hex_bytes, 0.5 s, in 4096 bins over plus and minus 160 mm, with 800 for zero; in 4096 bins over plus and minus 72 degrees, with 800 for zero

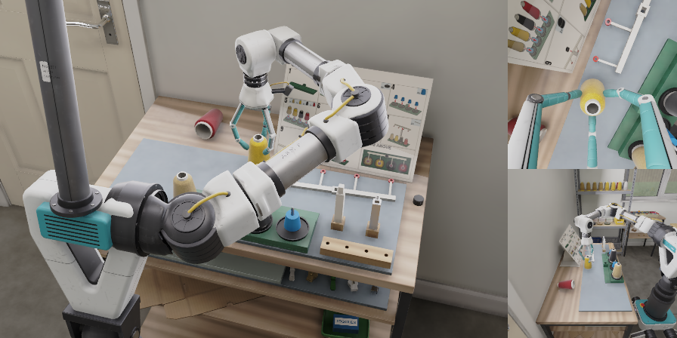R -25 1006 1194, 0 100 0, -42 0 -91, 47, tips 0 -30 199, 26 15 199, -26 15 199. Base. Camera 1103, -3 68 74, 100 4 0

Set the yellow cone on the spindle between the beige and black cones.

7FA8BF6D9800800800D5E80088F7DC7557A27D08A779D7CF800800800
